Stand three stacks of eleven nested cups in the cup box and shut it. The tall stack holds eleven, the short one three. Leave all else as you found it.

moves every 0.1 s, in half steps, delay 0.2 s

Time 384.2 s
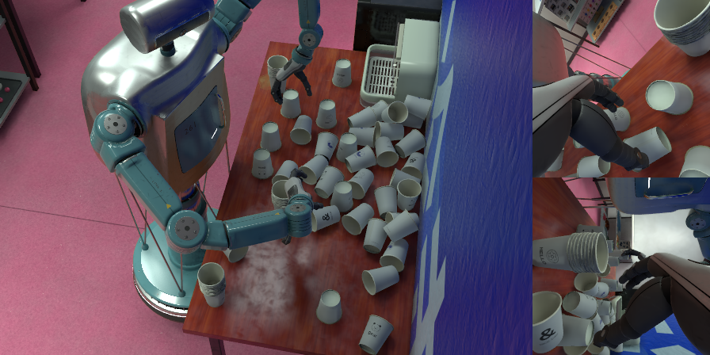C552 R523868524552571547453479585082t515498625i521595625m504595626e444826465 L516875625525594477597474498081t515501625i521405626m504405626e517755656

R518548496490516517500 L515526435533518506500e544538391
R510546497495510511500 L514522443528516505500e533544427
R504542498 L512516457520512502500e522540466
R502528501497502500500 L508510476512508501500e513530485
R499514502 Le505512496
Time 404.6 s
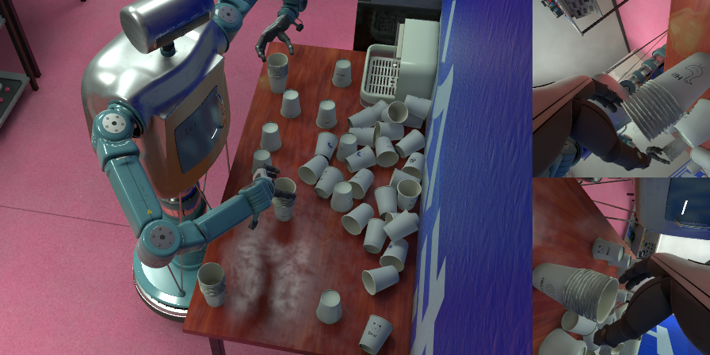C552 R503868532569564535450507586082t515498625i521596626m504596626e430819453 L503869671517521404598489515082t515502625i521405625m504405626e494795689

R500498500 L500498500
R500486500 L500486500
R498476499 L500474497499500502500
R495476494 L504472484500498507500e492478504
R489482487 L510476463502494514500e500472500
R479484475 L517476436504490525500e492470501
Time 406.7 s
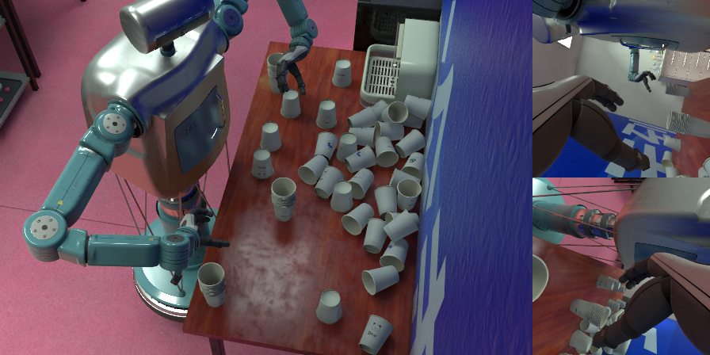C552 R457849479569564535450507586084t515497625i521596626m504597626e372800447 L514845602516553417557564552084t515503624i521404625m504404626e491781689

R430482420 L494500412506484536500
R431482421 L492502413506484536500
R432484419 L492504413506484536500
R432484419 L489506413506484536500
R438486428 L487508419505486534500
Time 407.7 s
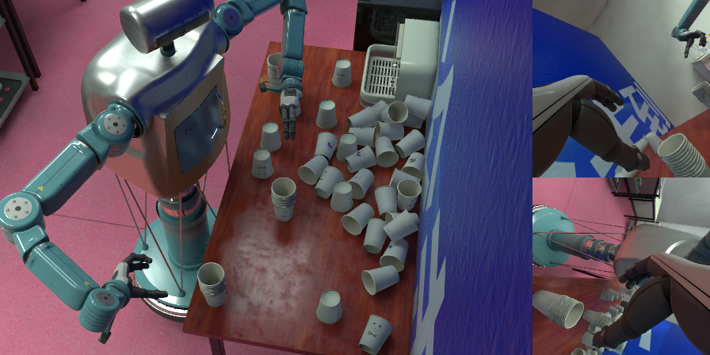C552 R424839441569563535450507586084t515497625i521596626m504597626e359792454 L508847557497566425495575566084t515503624i521404625m504404626e513805676

R487494483 L478516425507486532500e554544418
R493496493 L474522420507486535500e553542403
R498500496 L469528421509486536500
L467530419509484536500
L464532420509484536500
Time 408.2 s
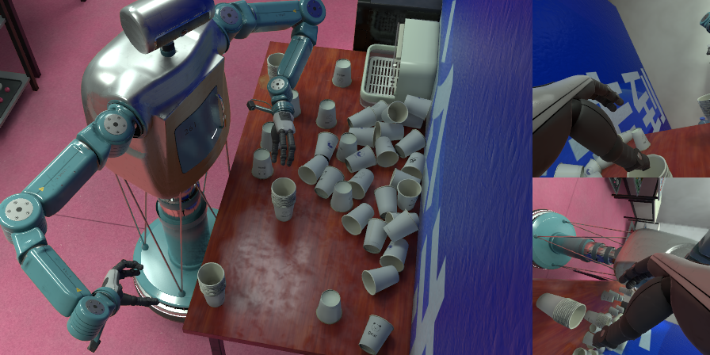C552 R420838436569564535450507586084t515497625i521596626m504597626e360793453 L501851538486567427466566567084t515503624i521404625m504404626e526817657

L464536420506486536500
L461540420506486536500
L457544422506484536500
L455546423507484535500
L453548422507486535500
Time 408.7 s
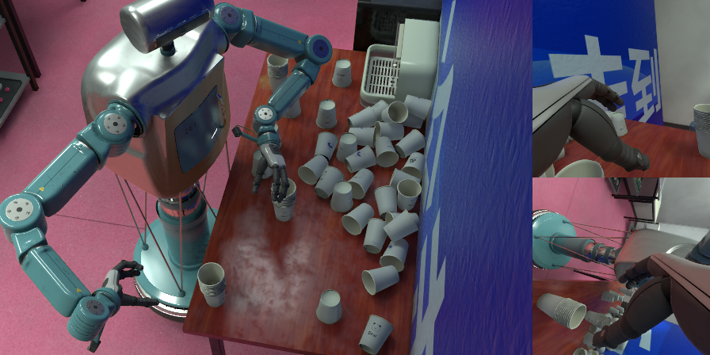C552 R420838436569564535450507586084t515497625i521596626m504597626e360793453 L490861516473564429438545564084t515503624i521404625m504404626e529831629

L450548422506486536500
L449548424506484536500
L446546424506484536500e429554431
L443544425505486534500e424548435
L442540426505486534500
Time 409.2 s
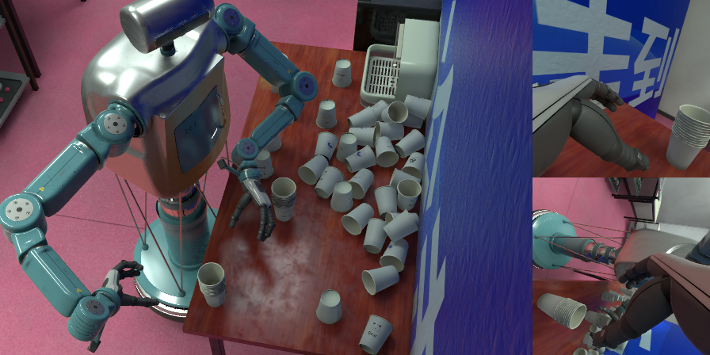C552 R420838436569564535450507586084t515497625i521596626m504597626e360793453 L477873495462558428419517556084t515503624i521404625m504404626e517846606

L452530440505488528500
L465524460505492521500
L484514478502496511500
L493506493
hold
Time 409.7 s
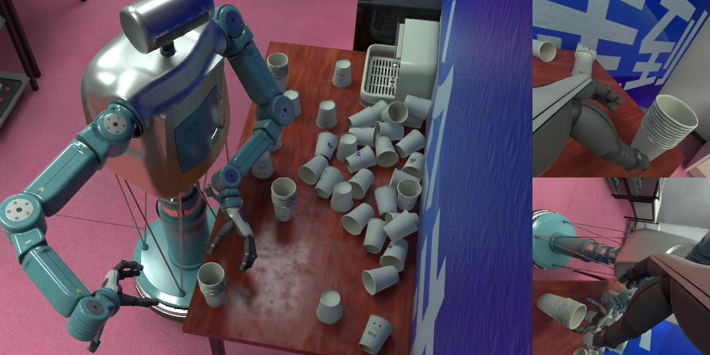C552 R420838436569564535450507586084t515497625i521596626m504597626e360793453 L464882479455550426412493548084t515503624i521404625m504404626e500855590

L500500500500500500500
Lt500499500i500502500m500501500
L492508484t500495500i500505500m500505500
L479518465i500505500
L470528449t500496500m500505500
L467532444t500498500i500503500m500501500
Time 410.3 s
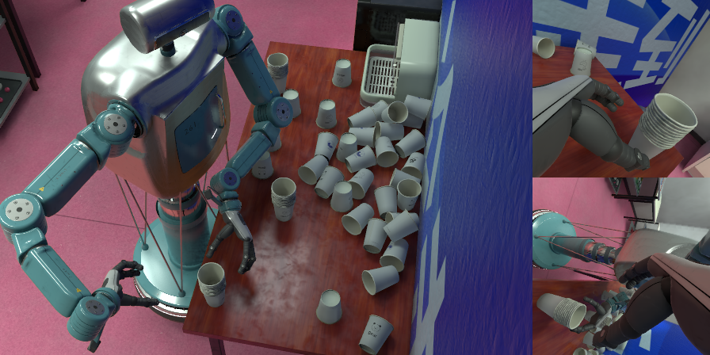C552 R420838436569564535450507586084t515497625i521596626m504597626e360793453 L463883477455550426412493548081t515502625i521406625m504405626e497855588

L471526452t500500499i500501500m500501500
L480518466t500498500i500502500m500501500
L488510482t500499500i500499500
hold
Li500499500
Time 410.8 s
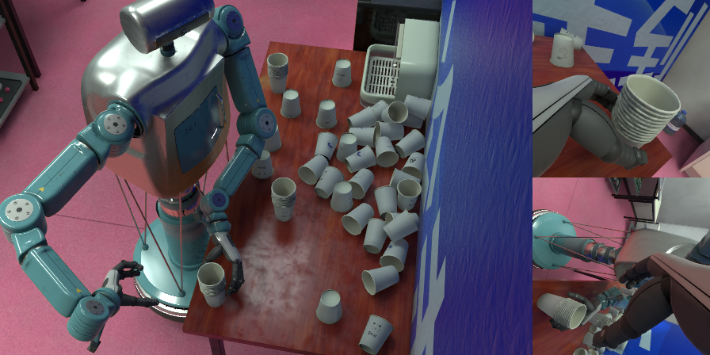C552 R420838436569564535450507586084t515497625i521596626m504597626e360793453 L456889465455550426412493548073t515497624i521410625m504409626e485854578

hold
Lt500498500i500502500m500502500
Lt500493500i500507500m500507500
Lt500488500i500512500m500512500
Lt500496500i500503500m500501500
Lt500494500i500503500m500501499
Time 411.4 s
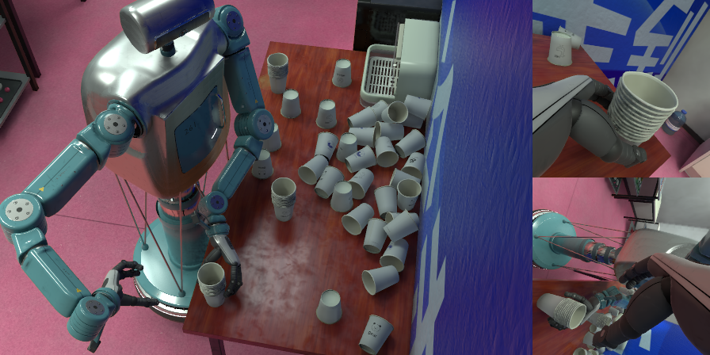C552 R420838436569564535450507586084t515497625i521596626m504597626e360793453 L455890464455550426412493548064t515493624i521414625m504414626e484854577

Lt500494500
Lt500493500i500505500m500503500
Lm500503500
Li500505500
hold
Lt501494500
hold
L505486504500498500500
L510470507498498499500
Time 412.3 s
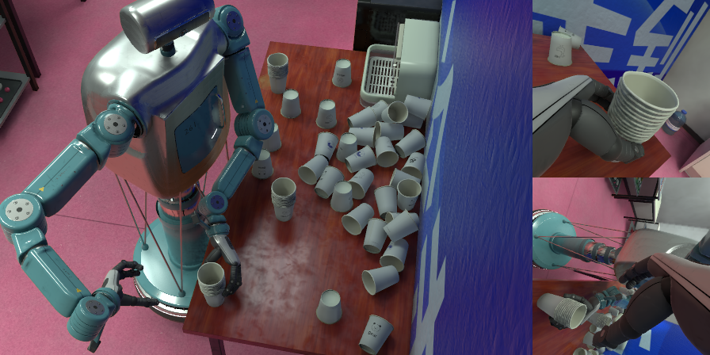C552 R420838436569564535450507586084t515497625i521596626m504597626e360793453 L455890464455550426412493548057t515489625i521417626m504417625e484854577

L522460518497496498500
L532456528495494496500
L546452538495490496500e545502533
L557450548495488494500e551502542
L564450558493486493500e550504553
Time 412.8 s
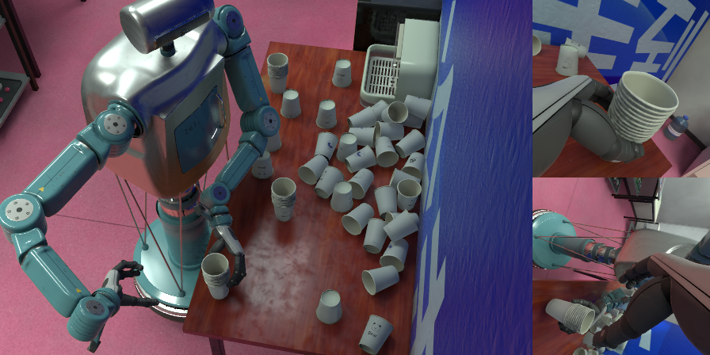C552 R420838436569564535450507586084t515497625i521596626m504597626e360793453 L460882468459549423411495545057t515489625i521417626m504417625e489855580

L569450565490484493500e547504561
L572448567490484493500
L571448569492484494500
L570448570492484494500
L569450572491482496500
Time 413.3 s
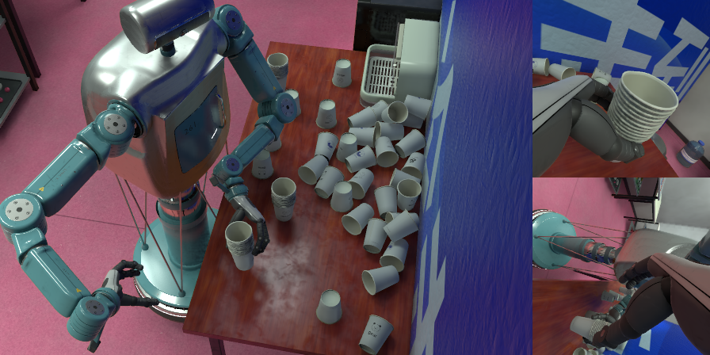C552 R420838436569564535450507586084t515497625i521596626m504597626e360793453 L477868483472546416406503533057t515489625i521417626m504417625e502855595

L566452572491482496500
L566454572491484496500
L566456572491484496500e531482567
L564460576491482496500e527480569
L563464577492482497500
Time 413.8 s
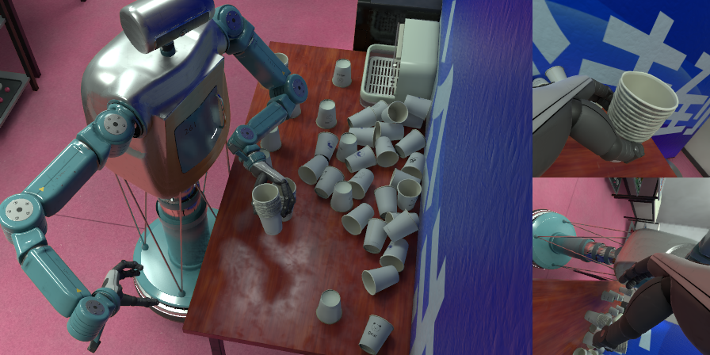C552 R420838436569564535450507586084t515497625i521596626m504597626e360793453 L496855503487540409402509518057t515489625i521417626m504417625e511854613

L560468578492482497500
L560472578492482497500
L557480578492482497500
L556486580492482497500
L555490581493482500500
